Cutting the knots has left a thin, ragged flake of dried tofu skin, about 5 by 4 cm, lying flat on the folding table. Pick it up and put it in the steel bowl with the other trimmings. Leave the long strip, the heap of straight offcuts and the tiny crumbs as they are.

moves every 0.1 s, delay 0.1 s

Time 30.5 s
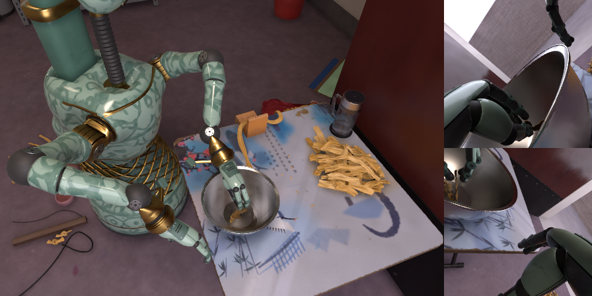C549 R481680328500600500590500457081t513490603i518589604m503590605e407621344 L513683359524590463452544576009t512472605i518450605m504450605e493630444

Li500492500
hold
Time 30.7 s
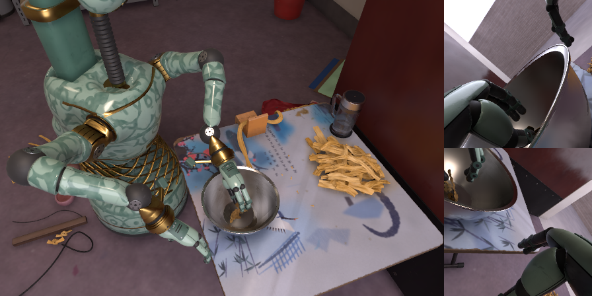C549 R481680328500600500590500457081t513490603i518589604m503590605e407621344 L513683359524590463452544576028t512481605i518440606m504440605e493630444

hold
hold
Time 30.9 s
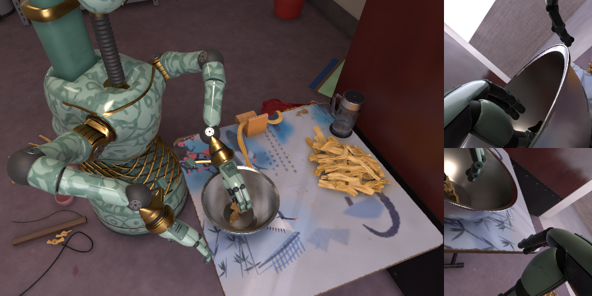C549 R481680328500600500590500457081t513490603i518589604m503590605e407621344 L513683359524590463452544576029t512481605i518440605m504440605e493630444

hold
hold
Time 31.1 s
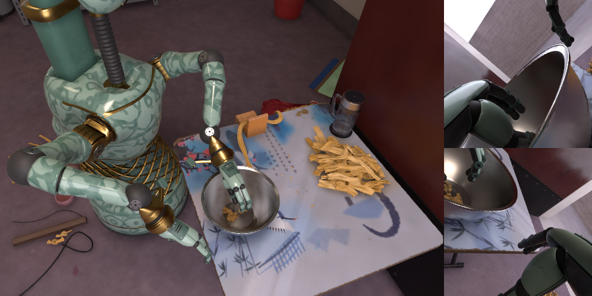C549 R481680328500600500590500457081t513490603i518589604m503590605e407621344 L513683359524590463452544576029t512482605i518440605m504440605e493630444

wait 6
L499498501
L499494502
L498488504
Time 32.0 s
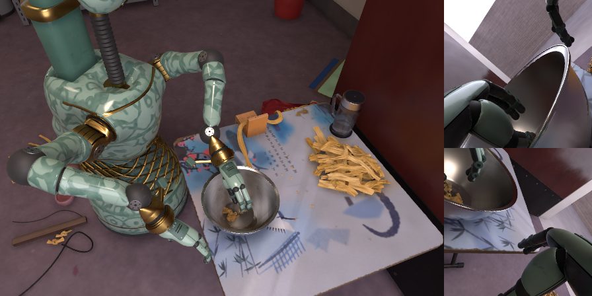C549 R481680328500600500590500457081t513490603i518589604m503590605e407621344 L513682359524590463452544576029t512482605i518440605m504440605e492630444

L497480506e496488507
L495471508e493482510
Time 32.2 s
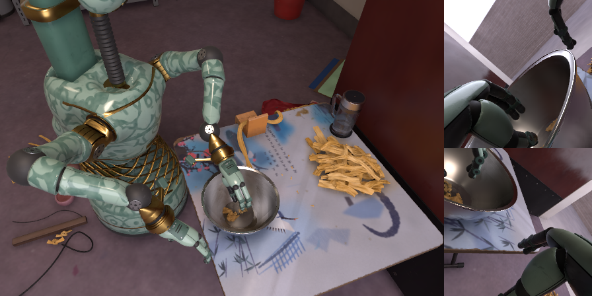C549 R481680328500600500590500457081t513490603i518589604m503590605e407621344 L512679360524590463452544576029t512482605i518439605m504440605e491626446

L493461511e486474513
L493456515503500501500e483472517
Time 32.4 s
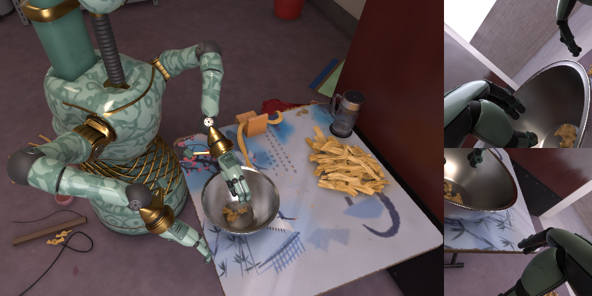C549 R481680328500600500590500457081t513490603i518589604m503590605e407621344 L511674361524590463452544576029t512482605i518439605m504440605e490624447

L491457519507499504500e487479518
L490463519509499507500e494488516
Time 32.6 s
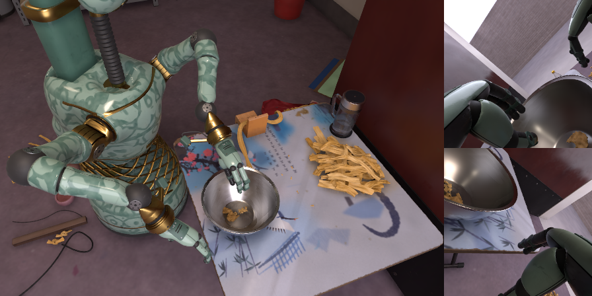C549 R481680328500600500590500457081t513490603i518589604m503590605e407621344 L510664365524591465452542577029t512482605i518439605m504440605e486617451

L490474516509500507500
L492485512507501505500
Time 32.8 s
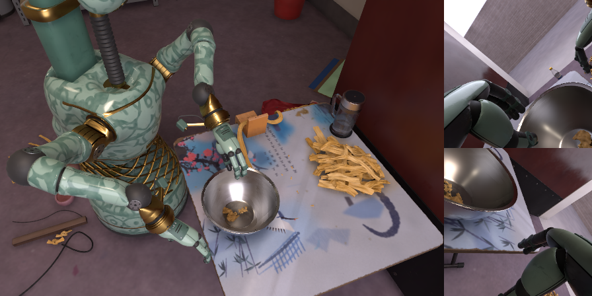C549 R481680328500600500590500457081t513490603i518589604m503590605e407622344 L508655369520594471449535578030t512482605i518439605m504440605e485614455

L496494506504501502500
hold
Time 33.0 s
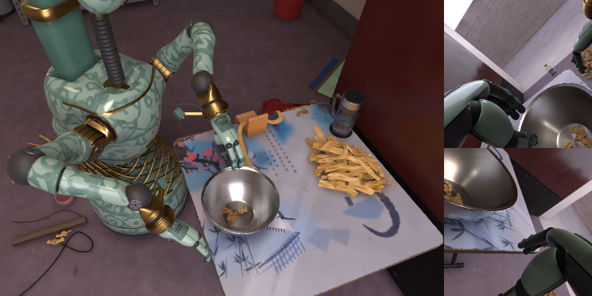C549 R481680328500600500590500457081t513490603i518589604m503590605e407622344 L506652371516596476448529581029t512482605i518439605m504440605e485613457

hold
hold
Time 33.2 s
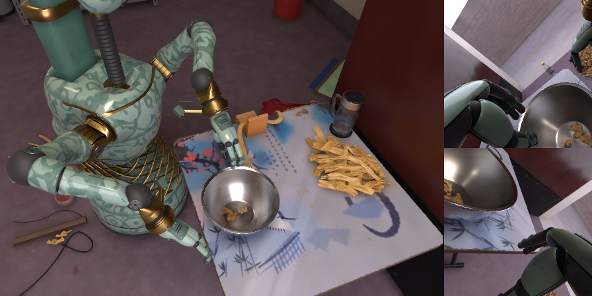C549 R481680328500600500590500457081t513490603i518589604m503590605e407622344 L506651372515596477449528581029t512482605i518439605m504440605e485613457

hold
hold
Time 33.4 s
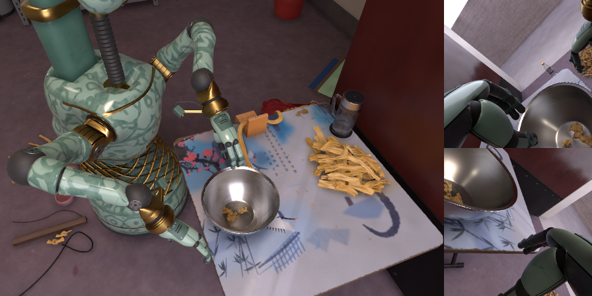C549 R481680328500600500590500457081t513490603i518589604m503590605e407622344 L506651372515596477449528581029t512482605i518439605m504440605e485613457

hold
hold
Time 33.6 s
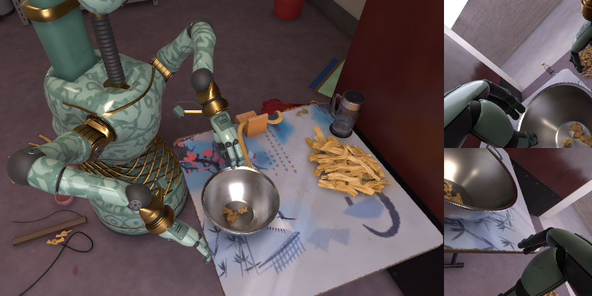C549 R481680328500600500590500457081t513490603i518589604m503590605e407622344 L506651372515596477449528581029t512482605i518439605m504440605e485613457

hold
hold
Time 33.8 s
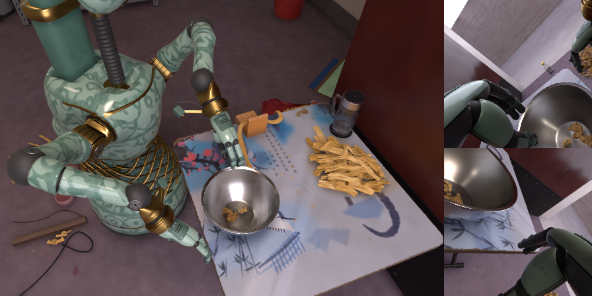C549 R481680328500600500590500457081t513490603i518589604m503590605e407622344 L506651372515596477449528581029t512482605i518439605m504440605e485613457

done
